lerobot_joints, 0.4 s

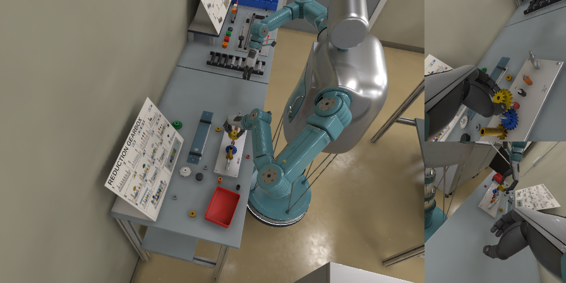R joints 57 69 -71 121 92 -52 -37, 351 -210 138, 0 0 -100, 18 98 0, 34, tips 15 22 124, 21 72 126, 4 71 125. L joints 51 56 -79 136 24 -70 62, 357 153 110, 0 0 -100, -92 39 0, 26, tips 15 -25 124, 21 -67 125, 4 -65 125. Torso joints 408. Base. Camera 329 953 1180, 9 -56 -82, -97 -23 5
{"right_j1.pos": 56.6, "right_j2.pos": 69.1, "right_j3.pos": -71.0, "right_j4.pos": 121.4, "right_j5.pos": 92.2, "right_j6.pos": -51.6, "right_j7.pos": -37.2, "right_grip.pos": 36, "right_thumb_x.pos": 15.2, "right_thumb_y.pos": 21.8, "right_thumb_z.pos": 124.4, "right_index_x.pos": 20.8, "right_index_y.pos": 71.6, "right_index_z.pos": 125.7, "right_middle_x.pos": 3.5, "right_middle_y.pos": 70.8, "right_middle_z.pos": 124.9, "left_j1.pos": 51.2, "left_j2.pos": 56.1, "left_j3.pos": -79.1, "left_j4.pos": 136.5, "left_j5.pos": 24.5, "left_j6.pos": -69.6, "left_j7.pos": 61.5, "left_grip.pos": 27, "left_thumb_x.pos": 14.9, "left_thumb_y.pos": -24.7, "left_thumb_z.pos": 124.3, "left_index_x.pos": 20.6, "left_index_y.pos": -67.5, "left_index_z.pos": 125.1, "left_middle_x.pos": 4.3, "left_middle_y.pos": -64.7, "left_middle_z.pos": 125.0, "t1.pos": 408.1, "forward.pos": 0.0, "left.pos": 0.0, "turn_left.pos": 0.0}

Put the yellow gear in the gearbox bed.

{"right_j1.pos": 56.5, "right_j2.pos": 69.1, "right_j3.pos": -71.0, "right_j4.pos": 121.4, "right_j5.pos": 92.2, "right_j6.pos": -51.6, "right_j7.pos": -37.2, "right_grip.pos": 36, "right_thumb_x.pos": 15.2, "right_thumb_y.pos": 22.0, "right_thumb_z.pos": 124.4, "right_index_x.pos": 20.8, "right_index_y.pos": 71.8, "right_index_z.pos": 125.7, "right_middle_x.pos": 3.5, "right_middle_y.pos": 70.8, "right_middle_z.pos": 124.9, "left_j1.pos": 51.7, "left_j2.pos": 55.6, "left_j3.pos": -81.1, "left_j4.pos": 135.8, "left_j5.pos": 23.2, "left_j6.pos": -69.1, "left_j7.pos": 62.7, "left_grip.pos": 12, "left_thumb_x.pos": 15.7, "left_thumb_y.pos": -32.8, "left_thumb_z.pos": 122.9, "left_index_x.pos": 20.5, "left_index_y.pos": -60.8, "left_index_z.pos": 123.9, "left_middle_x.pos": 4.8, "left_middle_y.pos": -63.4, "left_middle_z.pos": 125.0, "t1.pos": 408.2, "forward.pos": 0.0, "left.pos": 0.0, "turn_left.pos": 0.0}
